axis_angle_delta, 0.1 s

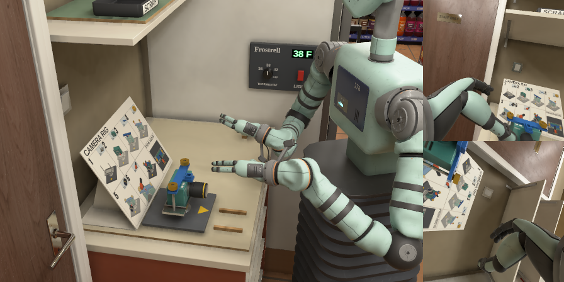R 362 -255 251, 37 -92 -12, 78 24 59, 44, tips 13 11 104, 18 68 105, 4 68 105. L 434 88 294, 26 -86 -45, -95 -16 -25, 81, tips 13 10 103, 18 -89 104, 3 -89 105. Base. Camera 695 1130 952, -17 -86 -48, -98 20 -1

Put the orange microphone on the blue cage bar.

right position: -2.2 -4.7 0.6; rotation: 0.55 -0.46 -0.70 15.0; thumb: 0.0 -0.1 0.0; index: 0.0 0.0 0.0; middle: 0.0 0.0 0.0
left position: 0.0 0.0 0.0
base: 0.0 0.0 0.0
